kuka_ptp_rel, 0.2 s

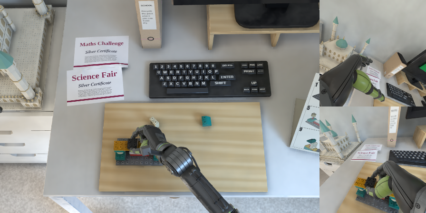R joints 15 29 -37 110 33 -48 58, 455 -28 104, 0 69 -72, 100 1 0, 15, tips 17 25 124, 16 66 125, 6 45 63, -10 42 56, -22 41 51. L joints 11 53 19 115 76 -61 67, 497 328 391, 40 -83 -38, -89 -45 6, 96, tips 15 12 123, 21 -106 124, 4 -106 125, -13 -107 122, -28 -104 102. Torso joints 428. Base. Camera 5 -183 1395, 41 5 -91, 2 -100 -5

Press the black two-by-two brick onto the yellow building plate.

R: PTP_REL {A1 -0.35, A2 0.06, A3 -0.15, A4 -0.91, A5 0.19, A6 1.13, A7 -0.60}
R: GRIP(0.2)
R: SET_thumb({thumb_x 0.5, thumb_y 6.5, thumb_z -2.0})
R: SET_index({index_x 0.8, index_y -6.1, index_z -3.0})
L: PTP_REL {A1 0.05, A2 0.01, A3 -0.07, A4 -0.03, A5 -0.02, A6 0.01, A7 0.01}
